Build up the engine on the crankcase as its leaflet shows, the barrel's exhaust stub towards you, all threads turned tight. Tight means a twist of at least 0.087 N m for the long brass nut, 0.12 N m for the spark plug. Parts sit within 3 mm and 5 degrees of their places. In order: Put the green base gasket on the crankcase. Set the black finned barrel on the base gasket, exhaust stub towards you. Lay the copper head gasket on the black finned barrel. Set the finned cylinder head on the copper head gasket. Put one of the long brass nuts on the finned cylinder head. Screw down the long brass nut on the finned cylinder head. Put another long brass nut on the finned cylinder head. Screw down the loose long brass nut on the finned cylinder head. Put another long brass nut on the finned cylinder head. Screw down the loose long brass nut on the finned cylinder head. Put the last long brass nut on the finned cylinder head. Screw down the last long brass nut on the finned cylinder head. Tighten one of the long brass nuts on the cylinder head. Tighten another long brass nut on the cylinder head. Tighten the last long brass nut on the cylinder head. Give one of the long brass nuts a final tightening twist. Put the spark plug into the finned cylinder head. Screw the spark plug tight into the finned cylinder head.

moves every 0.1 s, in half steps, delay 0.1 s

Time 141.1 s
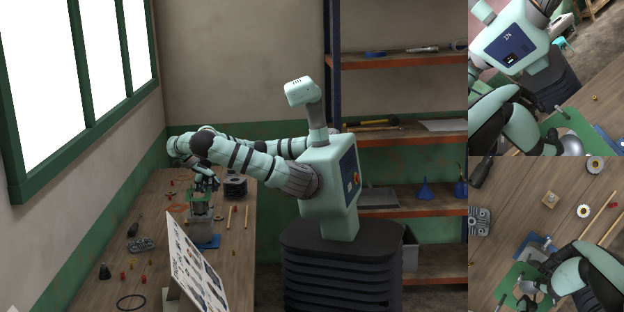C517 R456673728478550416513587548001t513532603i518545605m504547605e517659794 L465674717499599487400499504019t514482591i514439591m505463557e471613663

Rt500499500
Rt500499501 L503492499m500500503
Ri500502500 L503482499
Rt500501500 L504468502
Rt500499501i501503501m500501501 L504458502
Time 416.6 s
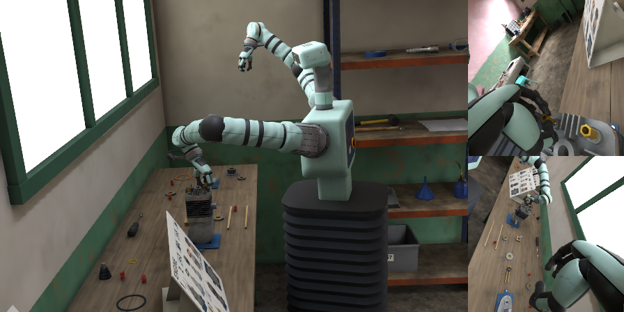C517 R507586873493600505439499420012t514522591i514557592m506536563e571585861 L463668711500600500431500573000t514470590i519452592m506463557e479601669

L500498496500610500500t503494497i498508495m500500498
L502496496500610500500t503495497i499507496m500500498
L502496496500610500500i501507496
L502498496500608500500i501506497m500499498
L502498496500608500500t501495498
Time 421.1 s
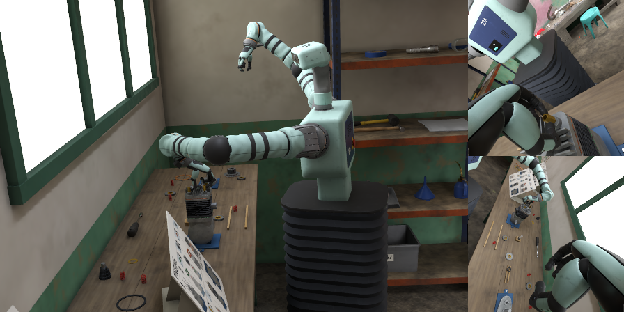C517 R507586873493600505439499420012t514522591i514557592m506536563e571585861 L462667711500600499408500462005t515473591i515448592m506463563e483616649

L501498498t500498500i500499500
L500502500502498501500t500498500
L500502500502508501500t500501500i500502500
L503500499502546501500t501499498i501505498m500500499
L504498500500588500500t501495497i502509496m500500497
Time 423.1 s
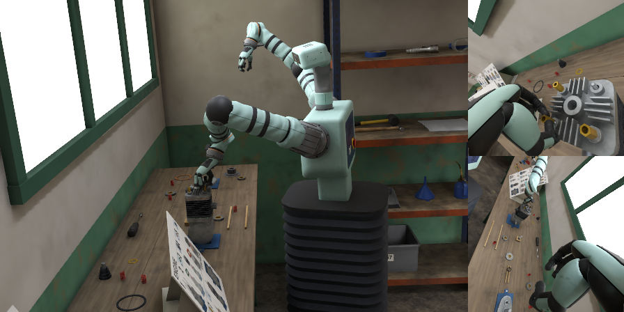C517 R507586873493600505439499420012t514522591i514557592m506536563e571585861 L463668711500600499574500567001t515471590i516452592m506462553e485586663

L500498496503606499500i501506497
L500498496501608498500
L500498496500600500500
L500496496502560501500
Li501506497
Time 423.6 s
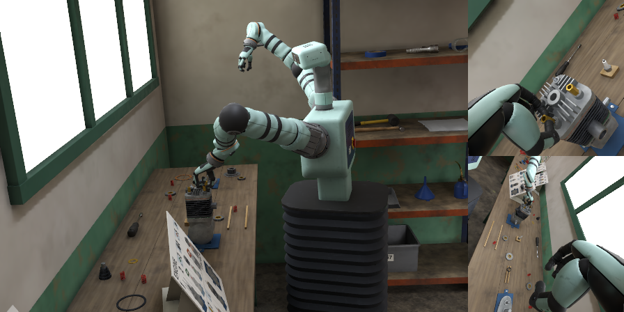C517 R507586873493600505439499420012t514522591i514557592m506536563e571585861 L462668711500600499596500471001t515470590i516452592m506462553e497589639

L499498497503502499500
Lt500496498i500505497
Li500504497
hold
Lt501496498i501504498
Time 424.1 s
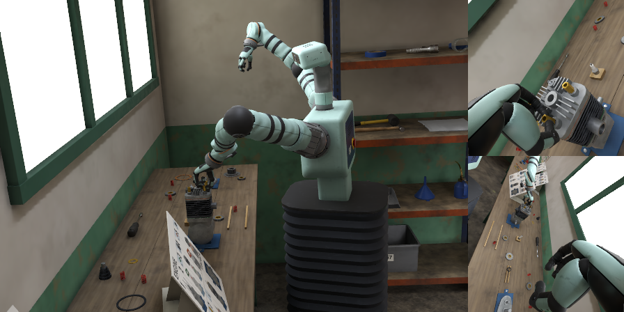C517 R507586873493600505439499420012t514522591i514557592m506536563e571585861 L462668711500600500593500463001t515471590i515452592m506462553e499590636

L502496496500496500500t500498499i500502499
L502496496500492500500t499500500i500500501
L501496498500490500500t500501500i500499500
L502494496500488500500t500502500i500498500
L502496496500488500500t500502500i500497500
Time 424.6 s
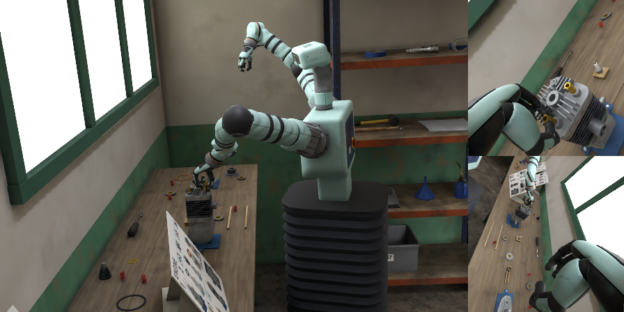C517 R507586873493600505439499420012t514522591i514557592m506536563e571585861 L462668710500600500595500469003t515472590i515451592m506462553e498590637

L503498499500490500500t500503500i500497500
L503498499501468498500t499506501i499493500m500501503
L503496499501428498500t499505500m500500505
L502498501500402500500m500500505e451478590
L504498502499396502500t500501500m500500505
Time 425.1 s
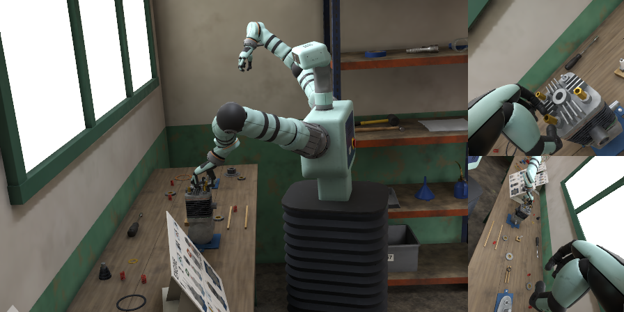C517 R507586873493600505439500421012t514522591i514557592m506536563e571585861 L462668710501600501600499509012t514478591i514444592m506463556e494588644

L504498502497394501500m499501504
L504498500498394499500m499501504
L504498500498394499500
L503498497498394499500
L503498497500394500500
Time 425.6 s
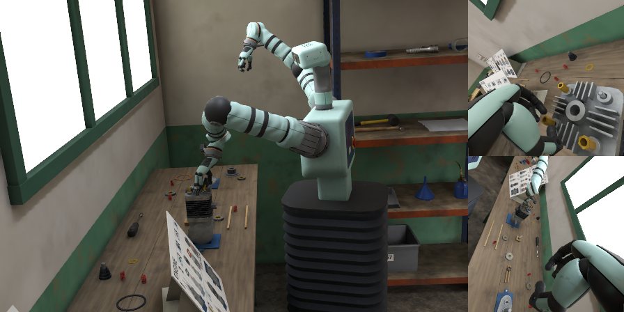C517 R507586873493600505439499421012t514522591i514557592m506536563e571585861 L463668711500600500544500590012t514478591i514443592m505464562e484588666

L503498499500396500500
L502498501500396500500
L500500500500396500500
L501500498500396500500
L502498496500398500500
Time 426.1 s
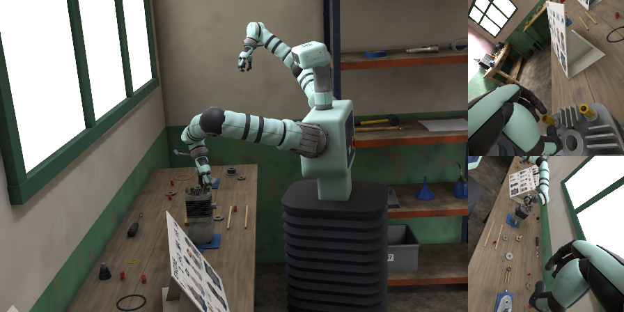C517 R507586873493600505439499421012t514522591i514557592m506536563e571585861 L463668711500600500446500584012t514478591i514443592m505464562e479597671

L500498496500398500500e495556456
L499498497500396500500
L500500496502394501500t500495500i500506500
L500500496502396501500
L500498496502396501500i501506500
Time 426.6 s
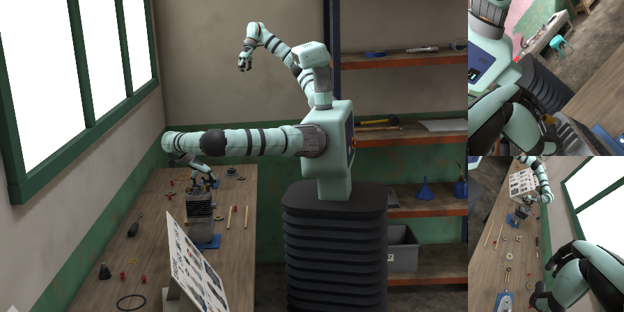C517 R507586873493600505439499420012t514522591i514557592m506536563e571585861 L462668711500600499400500499009t514476591i514445592m505464562e479611658

L502498496502396501500i501506499
L501498498502420501500
L501498498502462501500t500499500i500500499
Lt500498500
L500502500t500498500
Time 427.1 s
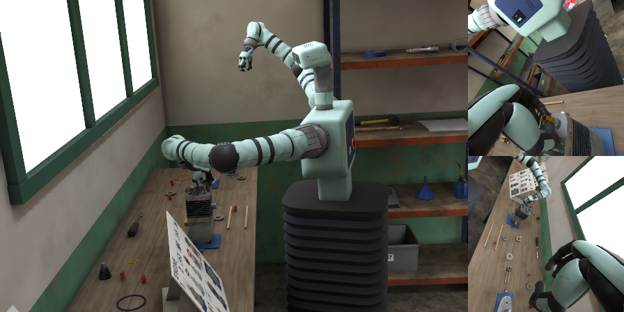C517 R507586873493600505439499420012t514522591i514557592m506536563e571585861 L462668711501600499423500436004t514473591i515449592m505464562e486619642

L500502500502526501500t500501500i500501500
L503500499502570501500t501498498i501505498m500500499
L504498500499600502500t501494496i501508496m501500497
L504496500499608502500t501490495i502512494
L503496499499610502500m500500497
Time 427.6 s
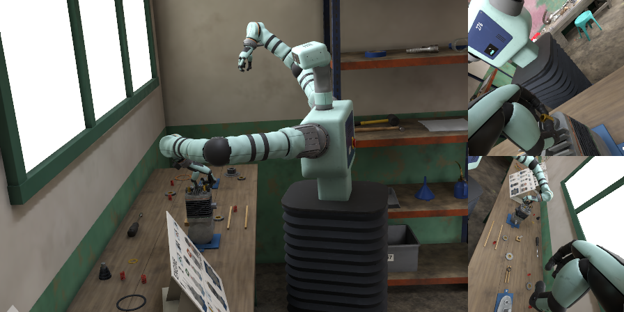C517 R507586873493600505439500421012t514522591i514557592m506536563e571585861 L462668711500600501401500487001t515470589i515450591m505463560e482616651

L503496499497610501500t501491496m500500497
L503496499497610501500i502511494
L503496497500610500500m500500497
L502496496500610500500t502490495i502511494
L502496496499610502500
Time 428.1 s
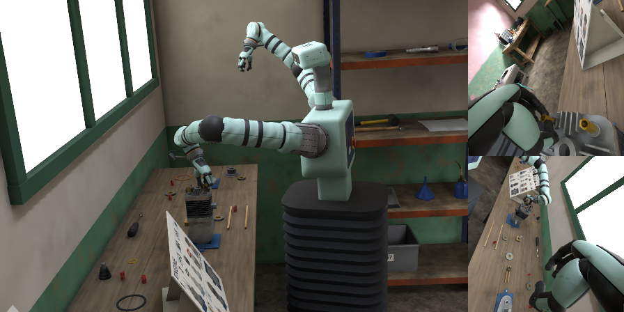C517 R507586873493600505439499420012t514522591i514557592m506536563e571585861 L463668711500600501439500579000t514470590i515451591m505463556e478602668

L502496496499610502500m500500498
L502496496499610502500
L500496496500608500500t502491495i502510495m500499498
L500498496498608499500i502509495
L500498496500608500500t502492496i502508496m500499499
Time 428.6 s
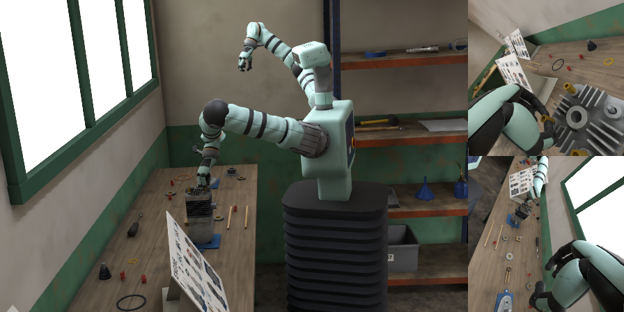C517 R507586873493600505439499420012t514522591i514557592m506536563e571585861 L463668711500600500539500592000t514470590i515452592m505463554e482590669

L500496496500608500500t502493496
L500496496500608500500
L500498496501606498500t502493497i500506497
L500498496501606498500t502494497
L499496497503608499500
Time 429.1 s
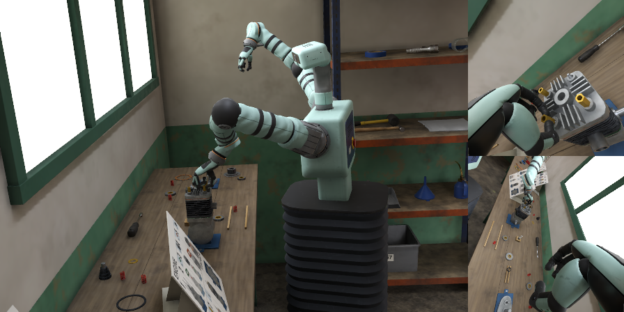C517 R507586873493600505439499420012t514522591i514557592m506536563e571585861 L463668711500600499599500512001t514471590i517452592m505462553e490587651

L500496496502582501500i500505497
L500496496502536501500t501495497
L501496498503508499500
Li501504498
Lt500496499i500503499
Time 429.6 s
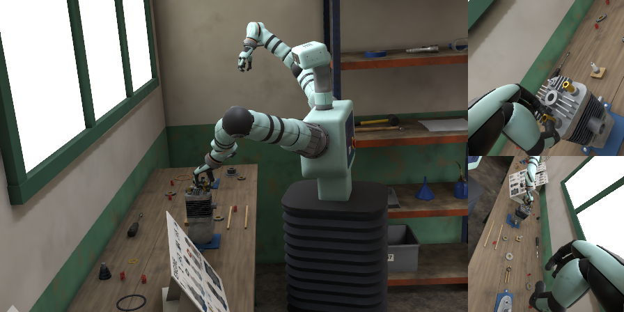C517 R507586873493600505439499421012t514522591i514557592m506536563e571585861 L462668710500600500593500464001t515471590i515452592m505462553e498590637

Lt500498499i500501499m500500501
Lm500501502
hold
Lm500501502
Lt500497499i500503499m500500501
hold
Lt500496498m500499499
Lt500497499
L503496497500496500500t500499500i500501500m500501500
L503494499500490500500t500501500i500499500m500501501
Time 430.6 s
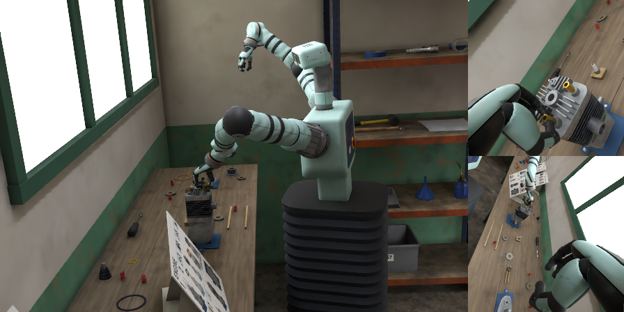C517 R507586873493600505439499420012t514522591i514557592m506536563e571585861 L462668710500600500594500465001t515471590i515452592m505463555e499590636

L501494498500488500500t500502500i500499500
L501494498500490500500t500502499i500498499
L503496499500490500500t500503500i500497500
L503498497500482500500t499506501i499493500m500500501
L503498497500446500500t499505501i499494500m500500504
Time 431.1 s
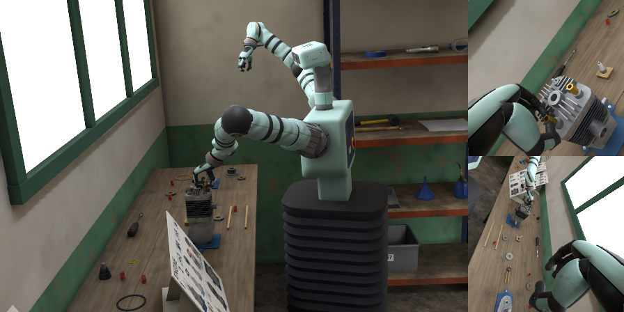C517 R507586873493600505439499420012t514522591i514557592m506536563e571585861 L462667710500600500597500474004t515473590i515449592m505464556e497590638

L503498499500410500500t499503500m500500505
L504498502500396500500m500500505e450480601
L504498502497392501500
L504496502497392501500m500500502
L504498500498392499500
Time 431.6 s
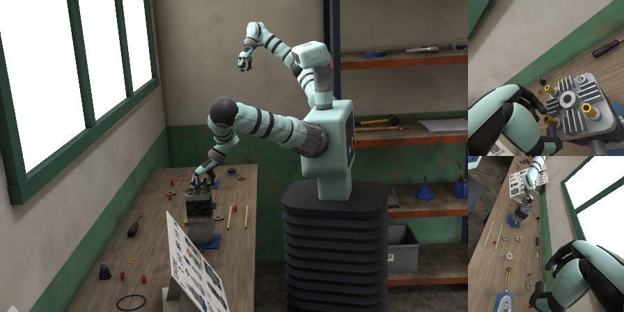C517 R507586873493600505439499421012t514522591i514557592m506536563e571585861 L463668710500600501586500551011t514478591i514444592m505464561e487586658

L503498497498390499500
L503498497500392500500
L503498499500394500500
L503498499500394500500
L502498501500392500500
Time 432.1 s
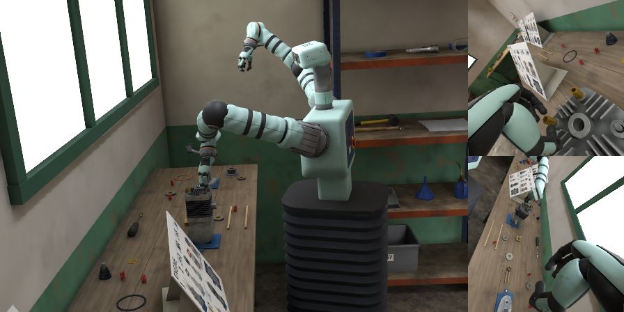C517 R507586873493600505439499421012t514522591i514557592m506536563e571585861 L463667711500600500499500600011t514478591i514443592m505464562e481592671

L500500500500394500500e487552484
L501500498500394500500
L500498496500394500500
L500498496502394501500
L500500496502394501500t500497500i500503500
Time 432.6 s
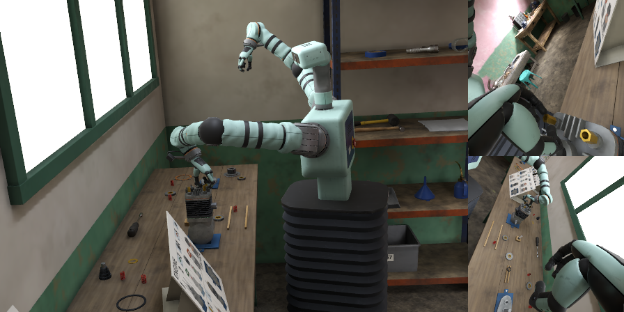C517 R507586873493600505439499421012t514522591i514557592m506536563e571585861 L463667712500600499413500549011t514478591i514443592m505464562e478605665

L500500496502394501500t501495500i501505500
L500498496502392501500
L502498496502392501500t500497500i500505500
L502498496502400501500i500505500
L501498498502440501500t500499500
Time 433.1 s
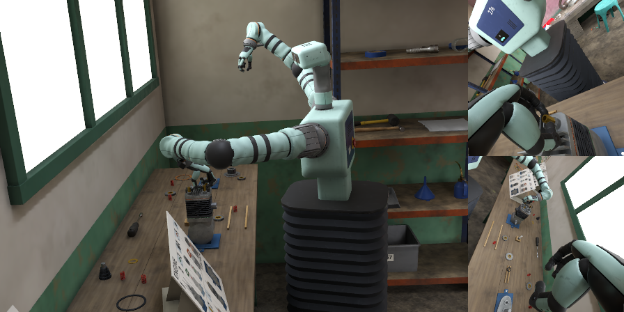C517 R507586873493600505439499420012t514522591i514557592m506536563e571585861 L462668711500600499413500450005t515473591i515448592m505464562e485618645

L501500498504480502500t500498500i500500499
Lt500498500i500499499
L500500500502508501500t500500499i500503499
L502500501500548500500t500497498i501507498m500500499
L503498499499588502500t501494496i502511495m500500497
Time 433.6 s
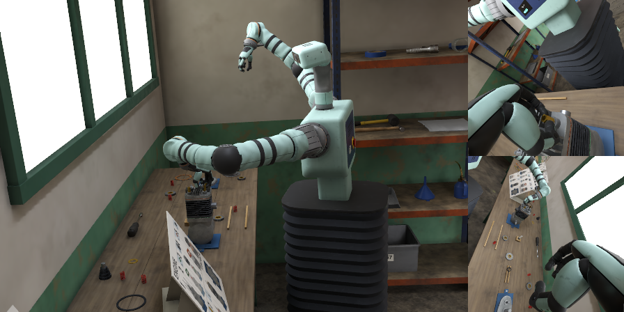C517 R507586873493600505439499420012t514522591i514557592m506536563e571585861 L462668711500600500429500430002t515471591i515449592m505464562e488620640

L503498499499606502500t501491495i502512493
L503498499500610500500m500500497
L503498499500610500500t501491496i501512494m500500497
L503496497499608502500
L503496497499608502500i496509495m500500497
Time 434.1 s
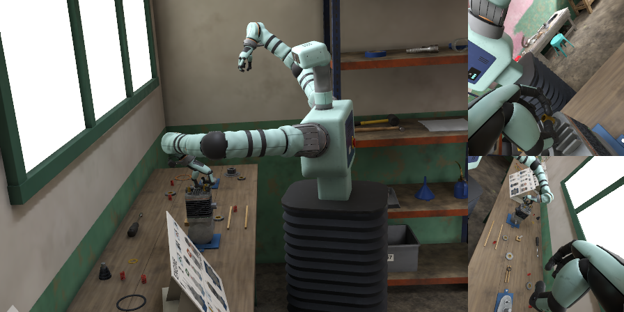C517 R507586874493600505439499421012t514522591i514557592m506536563e571585861 L463668711501600501402500518000t514470589i522453591m505464558e479612659

L503498497497610501500t503493496
L503498499497610501500t503494497i499508495m500500497
L503498499499610502500t502495498i498506497
L503498497500612500500t502496499i498505497
L503498497500610500500t501497499m500499499
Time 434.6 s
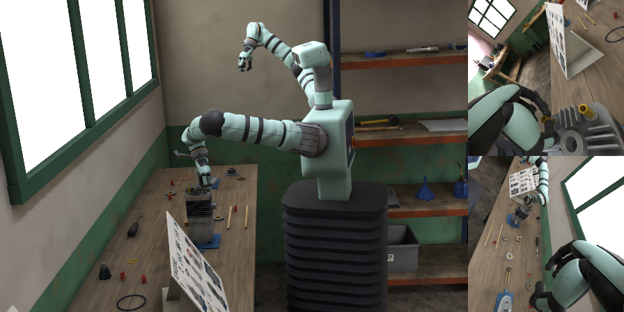C517 R507586873493600505439499420012t514522591i514557592m506536563e571585861 L463668711500600500466500594000t515471590i517452592m505464554e479597671

L503498497500610500500i500505498m500499499
L503496497500610500500i501504498
L503496497500610500500
L502498496500610500500
L502498494500610500500
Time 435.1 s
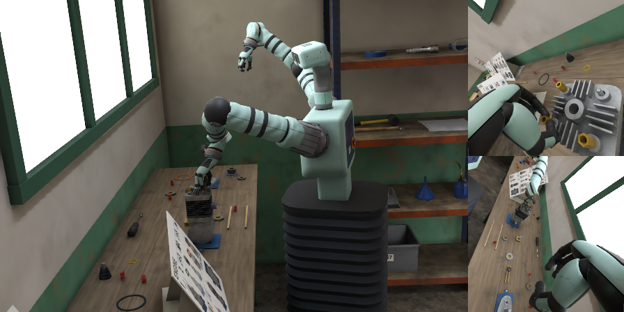C517 R507586873493600505439499420012t514522591i514557592m506536563e571585861 L463668711500600500565500576001t517471590i515452592m505463553e484587665

L502496494502608501500
L502498494503608499500
L502498494500602500500
L502498494502564501500t497497498
Lm500500501
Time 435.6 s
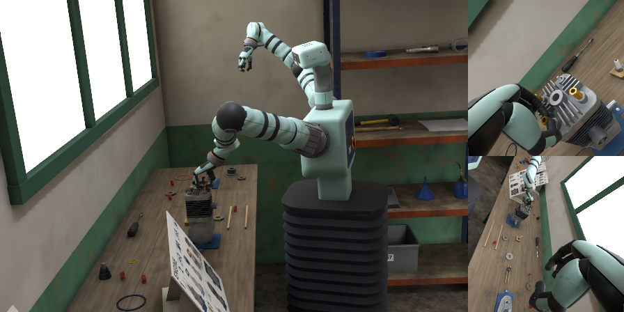C517 R507586873493600505439499421012t514522591i514557592m506536563e571585861 L462668711500600499599500485001t518471590i516453592m505463553e495589642

L502498494503504499500
hold
hold
L503496493500496500500t498498499i500503499
L503496493500490500500t499499500i500501500
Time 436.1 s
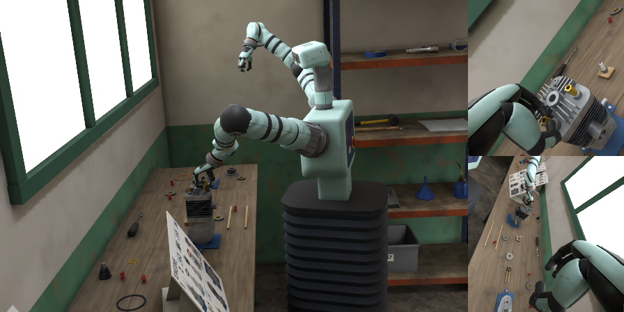C517 R507586874493600505439499420012t514522591i514557592m506536563e571585861 L462668711500600500597500475001t517471590i516452592m505463554e497590639

L503496493502488501500t500501500i500500499
L502496494502490501500t500501500i500499500
L504496495500490500500t500502500i500498500
L503496497501482498500t500503500i500497500
L503498499501448498500t499506500i499493499m500500501
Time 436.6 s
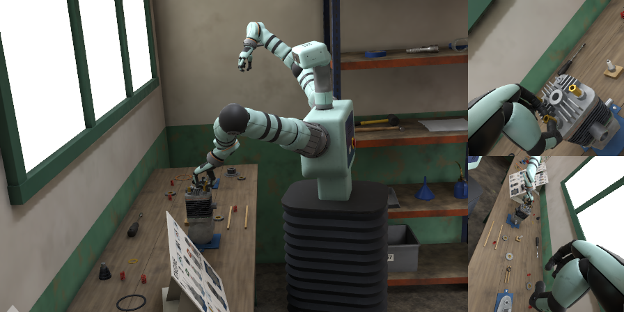C517 R507586873493600505439499420012t514522591i514557592m506536563e571585861 L462668710500600500599500485004t517473591i515451592m505463554e496589641

L504498500500414500500t498505500i499492499m500501504
L504496502499398502500t498503500i499495500m500500505
L503498503499394502500t498501500m500500505
L504498502500394500500m500500505
L504498500498394499500t499500500
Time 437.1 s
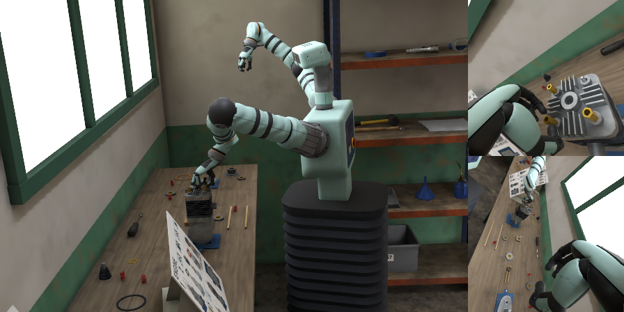C517 R507586873493600505439500421012t514522591i514557592m506536563e571585861 L463668710500600501581500559013t515478591i514443592m505463559e486587659

L503498497498394499500
L503498499500396500500
L503498499500396500500
L503498499500396500500
L501498498500398500500
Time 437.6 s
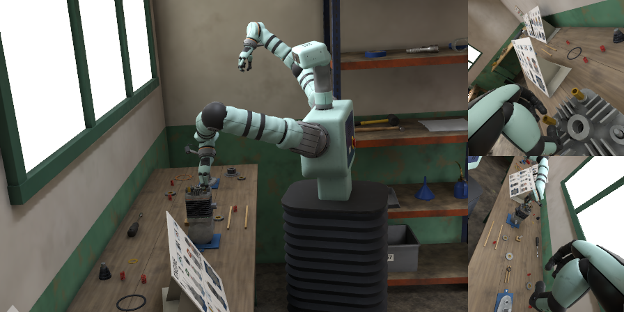C517 R507586873493600505439499421012t514522591i514557592m506536563e571585861 L463668711500600500492500600012t515478591i514443592m505463562e480593671

L501498498500398500500
L501498498500396500500
L499500497500396500500
L500500496502396501500
L500498496502396501500t500497500i500503500
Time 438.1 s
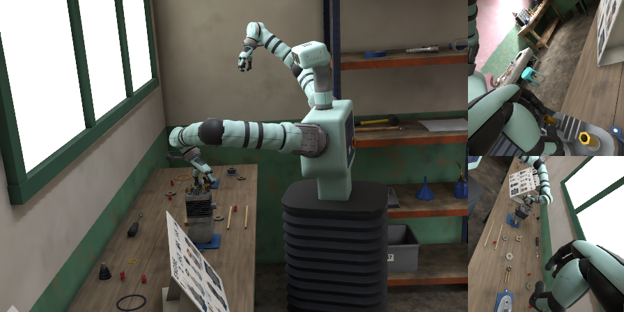C517 R507586873493600505439499421012t514522591i514557592m506536563e571585861 L463668712500600499411500546012t515478591i514443592m505463562e478606665

L500498496502396501500t500495500i501505500
L500500496502396501500i501506500
L502498496502396501500i501506500
L501498498502404501500i500505500
L501498498502440501500t500499500
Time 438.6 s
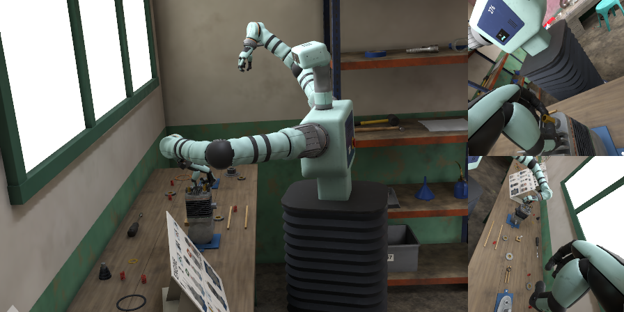C517 R507586873493600505439499420012t514522591i514557592m506536563e571585861 L462668711500600499414500449005t515474591i515449592m505463562e485618645

L501500498502480501500t500498500i500500499
Lt500498500
L500500500502508501500t500501500i500502499
L503500499502548501500t500498498i501506498
L503500499499590502500t501495497i502509497m500500497
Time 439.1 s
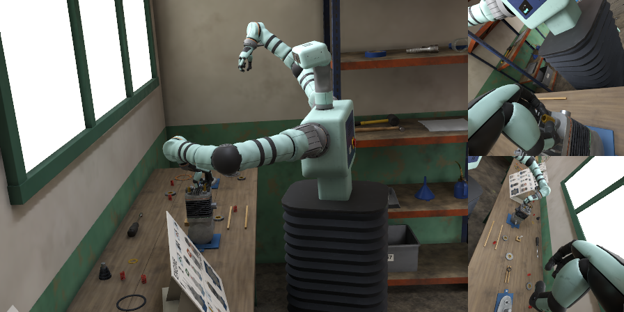C517 R507586873493600505439499420012t514522591i514557592m506536563e571585861 L462668711501600500429501430003t515472591i515450592m505463562e488620640

L502498501499606502500t501492496i502511495
L502496501499610502500t501492496i502511494
L503496499499610502500i502511493m500500497
L503498499500610500500i502510494
L503498499498610499500t500494497m500500497
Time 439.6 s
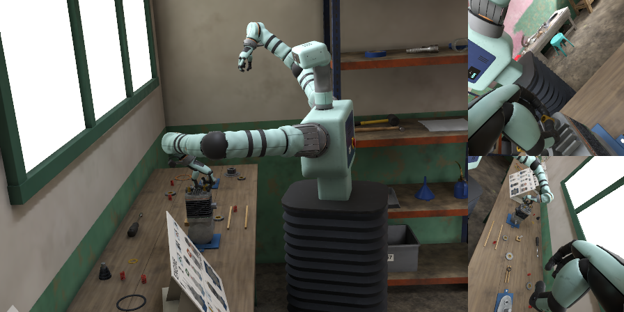C517 R507586873493600505439499420012t514522591i514557592m506536563e571585861 L463668711500600501402500517000t515470589i516452592m505463559e479611659

L503496497497610501500i502508495m500500497
L502496496499610502500t500495497
L502496496499610502500i499507496m500500498
L502496496499610502500t500496498m500499498
L502496496500610500500i500506496
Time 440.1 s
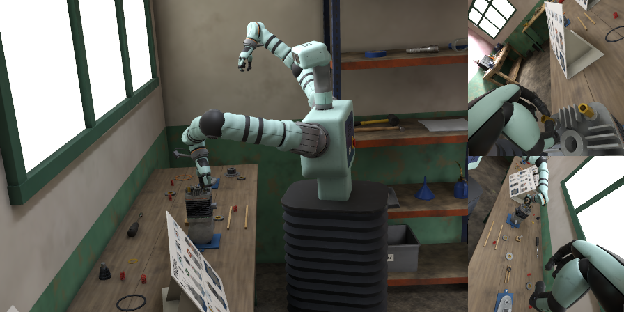C517 R507586873493600505439499420012t514522591i514557592m506536563e571585861 L463669711500600500465500594000t515471589i516452592m506463555e479597671

L502496496500610500500
L502496496500610500500i501506497
L502496496500610500500e520482452
L502496496500610500500t500493498i501507497m500500499
L502496496500610500500
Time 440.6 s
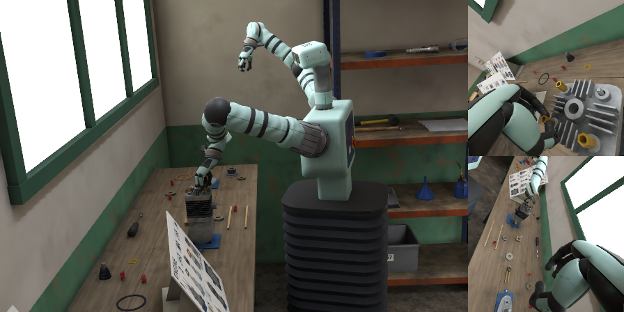C517 R507586873493600505439499420012t514522591i514557592m506536563e571585861 L463668711500600500564500577001t515471590i515453592m506462553e484588664

L502496496500610500500
L502496496502608501500t500494498
L502496496502600501500t500495498i501505497
L502496494502564501500t500497498i501505498
Li501504498m500500501
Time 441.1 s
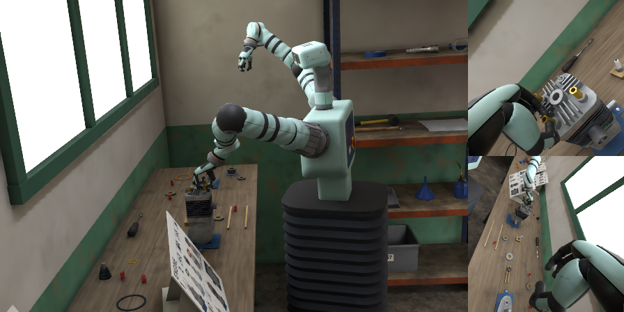C517 R507586873493600505439499420012t514522591i514557592m506536563e571585861 L462668711500600499599500485001t515471590i515453592m506462552e495590641

Lt499498499i500503498m500500502
Lt499499499m500501503
Li500502499
L502496496500496500500t500499500i500501500m500500499
L502496496500492500500t501500500i500499500
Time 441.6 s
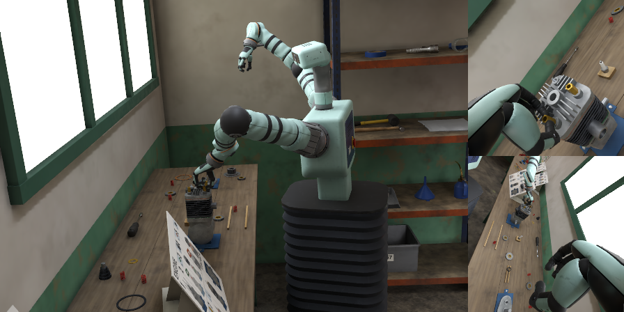C517 R507586873493600505439499420012t514522591i514557592m506536563e571585861 L462668711500600500597500476001t515472590i515452592m506463555e497591638

L503496499500488500500t500501500i500499500
L503496499500488500500t500502500i500498500
L503496499500490500500t500503500i500498500
L503496499500482500500t499506501i499493499m500500501
L503498499500448500500t499505500i499493499m500501505
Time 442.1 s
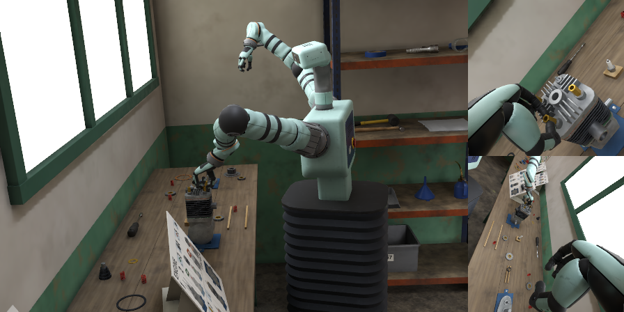C517 R507586873493600505439499420012t514522591i514557592m506536563e571585861 L463668710500600500599500485004t515473590i515450593m506463553e495590641

L503498499500412500500m500500505
L502498501500394500500m500500505
L502498501499390502500m500500505
L504498500497390501500
L504498500498392499500
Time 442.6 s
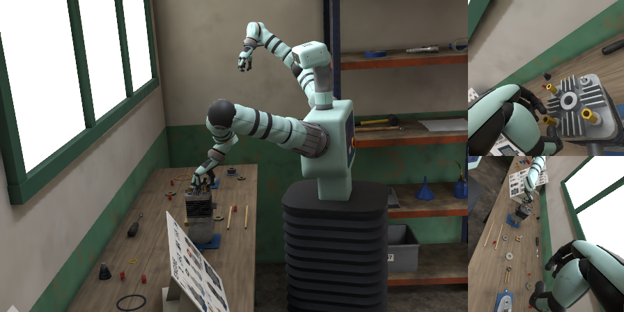C517 R507586873493600505439500421012t514522591i514557592m506536563e571585861 L463668710500600501580500560012t514478590i514443592m506463559e486588659

L503498499500392500500
L503498497500392500500m500500501
L503498497500392500500
L501498498500394500500
L500498500500394500500
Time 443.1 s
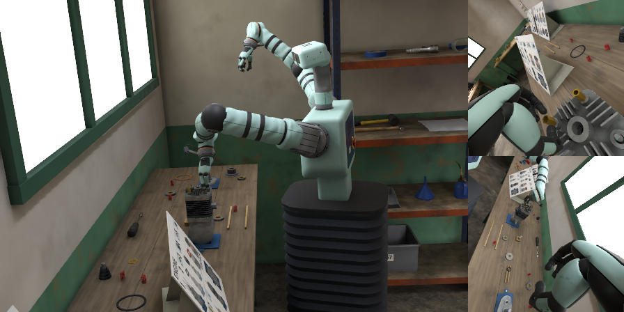C517 R507586873493600505439499421012t514522591i514557592m506536563e571585861 L463668711500600500487500599012t514478590i514443592m506463562e480595671

L500498500500394500500
L501498498500394500500
L502500496500394500500
L500500496502394501500
L500498496502392501500t500497500i500503500
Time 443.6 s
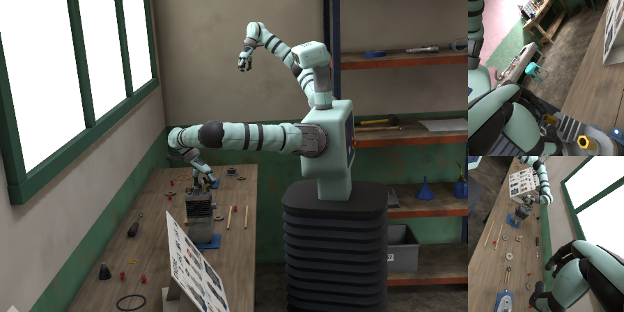C517 R507586873493600505439499421012t514522591i514557592m506536563e571585861 L463668712500600499408500539012t514478590i514443592m506463562e478608663

L500498496502392501500t500495500i500505500
L500500496502392501500
L500498496502394501500i501505500
L502498496502400501500i501505500
L503498499504438502500t500499500
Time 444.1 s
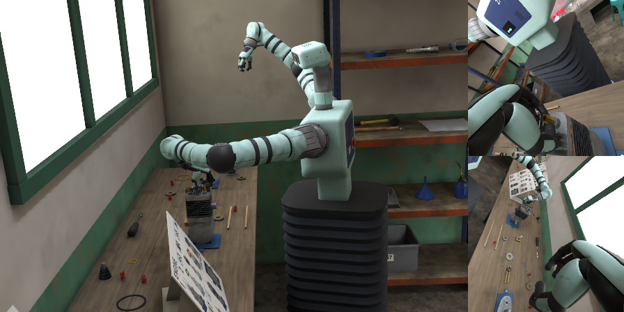C517 R507586873493600505439499420012t514522591i514557592m506536563e571585861 L462668711501600499420500440006t514474590i515448592m506463562e486620643

Lt500498500i500500499
L500500500501498503500t500498500
L500502500499508502500t500497500
L501500498500546500500t500499499i500504499
L503498499500586500500t501496497i501508497m500500498
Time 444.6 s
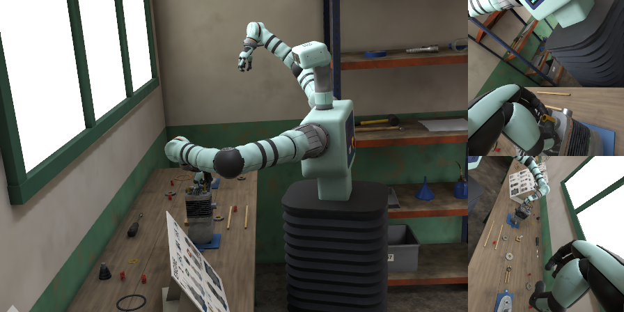C517 R507586873493600505439499420012t514522591i514557592m506536563e571585861 L462668711500600500437500422002t514471590i515449591m506463562e490622638

L504498502500604500500t501492495i502512495m500500497
L504498500500608500500i502512494
L503496499499608502500t501491496m500500497
L503496499499608502500i502511494m500500497
L503498497499608502500
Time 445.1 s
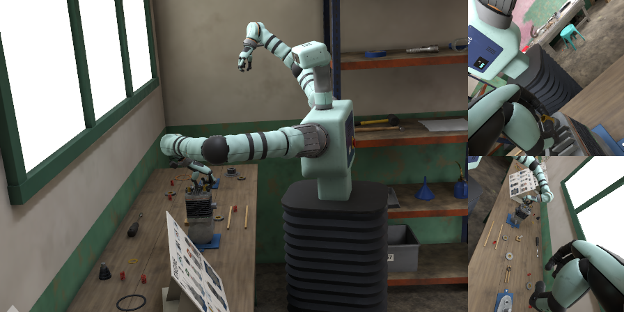C517 R507586873493600505439499421012t514522591i514557592m506536563e571585861 L463669711500600500400500504000t515470589i515451591m506463559e480614656

L503498497499608502500m500500497
L502498496497608501500
L502498496498608499500t501493496i500509495m500500497
L502498496500608500500i500508496
L502498496500608500500t501494497
